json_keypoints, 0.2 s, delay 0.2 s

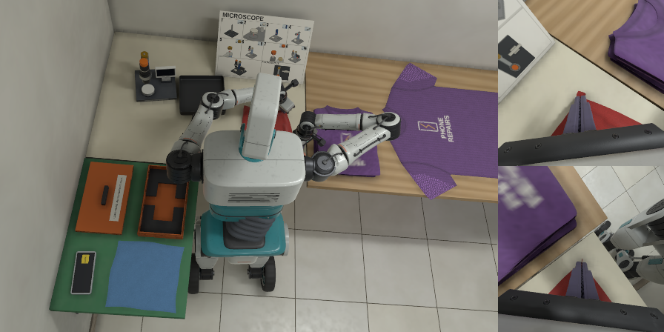R 279 -244 16, -7 0 -100, -63 78 4, 2. L 525 -214 17, 25 -30 -92, -76 -64 0, 2. Base. Camera -706 199 1789, 47 -12 -88, -5 -99 10
{"right": {"points": [287.1, -244.0, 136.2, 286.3, -252.5, 16.0, 272.3, -235.3, 16.9]}, "left": {"points": [494.6, -178.2, 127.3, 516.9, -221.1, 16.9, 533.5, -207.1, 16.9]}, "base": [0.0, 0.0, 0.000]}

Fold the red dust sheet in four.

{"right": {"points": [292.4, -243.7, 181.6, 287.6, -252.3, 61.4, 272.1, -235.6, 63.0]}, "left": {"points": [482.4, -170.2, 173.0, 505.6, -210.8, 61.9, 522.0, -195.2, 61.9]}, "base": [0.2, 0.0, 0.000]}
